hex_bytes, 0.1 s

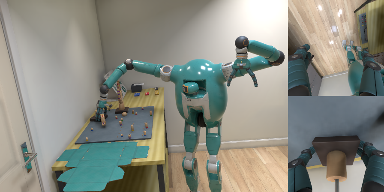R -418 674 2014, -25 96 11, -35 2 -94, 106, tips 0 -61 145, 12 61 146, -12 62 147. L 524 383 1469, 0 100 0, -90 0 43, 126, tips 0 75 145, 12 -74 147, -12 -74 147. Base. Camera 1560, -3 26 97, 99 11 0

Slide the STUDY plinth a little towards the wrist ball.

80080080080080080053F8008A581980078A81980077F819800800800800800800000800800800800800800800800800800800800
